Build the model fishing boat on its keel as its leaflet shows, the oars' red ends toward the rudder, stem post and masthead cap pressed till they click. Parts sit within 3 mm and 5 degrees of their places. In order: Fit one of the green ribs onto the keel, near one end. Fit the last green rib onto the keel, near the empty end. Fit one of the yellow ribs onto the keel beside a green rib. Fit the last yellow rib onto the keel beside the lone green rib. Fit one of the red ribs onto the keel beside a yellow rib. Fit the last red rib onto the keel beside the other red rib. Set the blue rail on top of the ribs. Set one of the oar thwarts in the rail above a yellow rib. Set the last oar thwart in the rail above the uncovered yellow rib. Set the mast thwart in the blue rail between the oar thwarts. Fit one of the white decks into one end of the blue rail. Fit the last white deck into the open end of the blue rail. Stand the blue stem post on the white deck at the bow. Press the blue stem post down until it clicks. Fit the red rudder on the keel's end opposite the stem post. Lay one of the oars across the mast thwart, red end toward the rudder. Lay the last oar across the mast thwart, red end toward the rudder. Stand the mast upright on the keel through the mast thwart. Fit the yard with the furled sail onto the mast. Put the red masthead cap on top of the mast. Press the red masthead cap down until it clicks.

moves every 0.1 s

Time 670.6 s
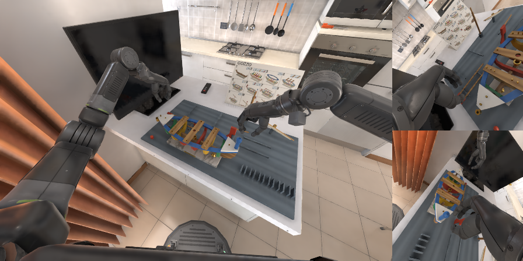C547 R549584334500600500422500563023t514528624i524566626m506566626r490541564l479539558e628549271 L463587391500600500423500437022t515472624i524435625m506435625r490460566l479461560e416573314 E503547

R558503514500529500500 L569512480499491499500
R562503514501532500500r500499501l500500501 L568512481499491500500
R558503513501530499500r500499501 L566513481500492500500
R550502512500526499500 L566512481500492499500
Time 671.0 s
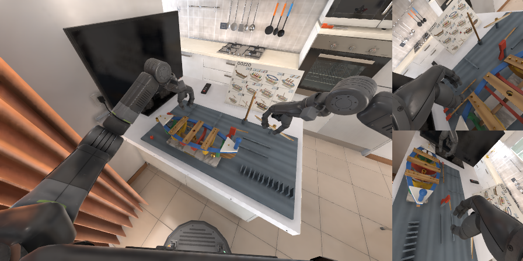C547 R573586340500600500455500589024t515528624i523566625m507566626r490541565l479539559e632549257 L491593383500600499431499428022t515472624i524435625m506435625r490460566l479461560e426579315 E503547

R537504509500520499500 L565512481500492499500
R525506506500513499500 L566512481500492499500
R512506503500507500500 L565512481500492500500
R504503501 L566512481500491500500
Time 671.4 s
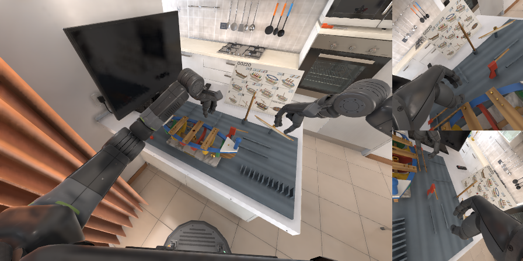C547 R585589343500600500474500597024t515528624i523566625m507566626r490540566l479539559e633550254 L518598375501600499440500420022t515472624i524435625m506435625r490460566l479461560e443582316 E503547

L564511481500492500500e543488502
L558510483500493499500e534479504
L545509487500494499500e526477504
L531509490500496499500e520483502
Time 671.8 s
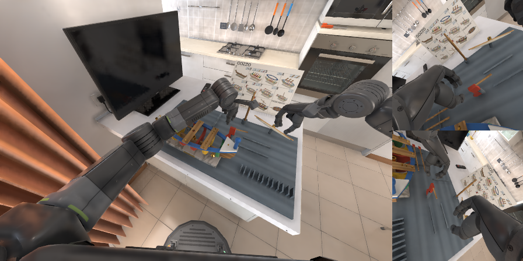C547 R585589343500600500475500597024t515528624i523566625m507566626r490540566l479539559e633550254 L542603369501600498448499414022t515472624i524435625m506435625r490460566l479461560e458575317 E503547

L517510494501497500500e510488501
L506512497e503492502
L500510499e499495502
hold
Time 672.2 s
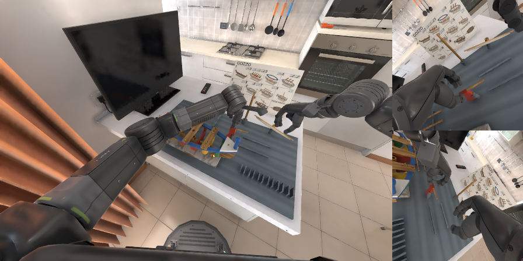C547 R585589343500600500475500597024t515528624i523566625m507566626r490540566l479539559e633550254 L546608367501600499450500413022t515472624i524435625m506435625r490460566l479461560e460571317 E503547

L498500499
hold
hold
L499499499
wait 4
R498498499
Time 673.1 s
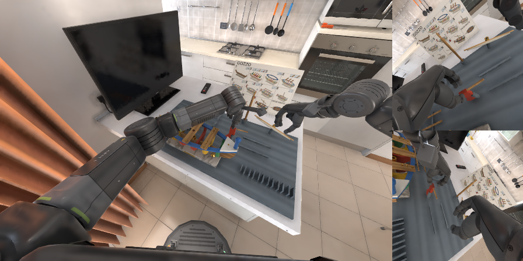C547 R585589343500600500475500597024t515528624i523566625m507566626r490540566l479539559e633550254 L546608367501600499450500413022t515472624i524435625m506435625r490460566l479461560e460571317 E503547

R497498499
hold
hold
hold
L498506498499501499500e498500500
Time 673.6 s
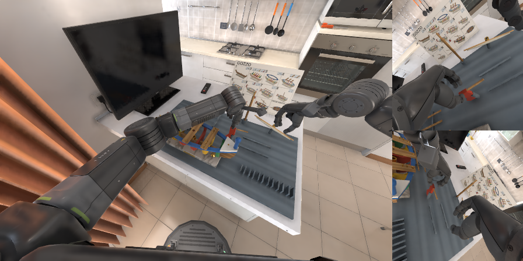C547 R585588343500600500475500597024t515528624i523566625m507566626r490540566l479539559e633550254 L547608367501600499450500413022t515472624i524435625m506435625r490460566l479461560e460571317 E503547

L498513498499501498500e495499501
L497518499e495497502
L498516499e497495502
L498510499e500497501
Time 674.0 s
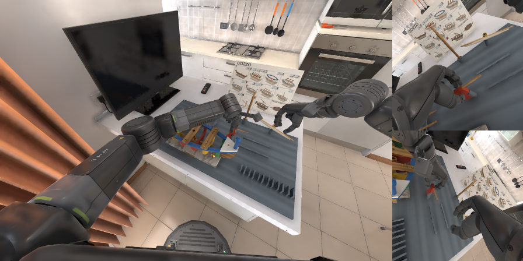C547 R585589343500600500475500597024t515528624i523566625m507566626r490540566l479539559e633550254 L546616367503600498450500414022t515472624i524435625m506435625r490460566l479461560e458571318 E503547

Le501499500
hold
L499499499t500497500i500503500m500502500
Lt500495500i500505500m500505500
Lt500495500i500505500
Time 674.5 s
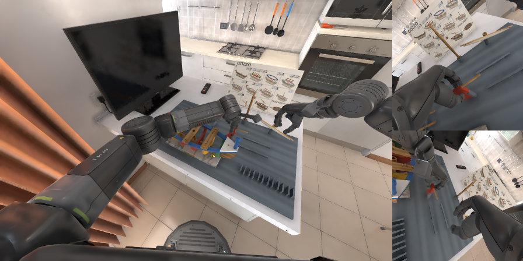C547 R585589343500600500475500597024t515528624i523566625m507566626r490540566l479539559e633550254 L546616367503600498450500414017t515469624i524437626m506437625r490460566l479461560e458571318 E503547

R499499499 Lt500495500i500505500m500505500
Lt500496500i500505500m500505500
Lt500496500i500506500m500505500
Lt500498499i500501499m500500499
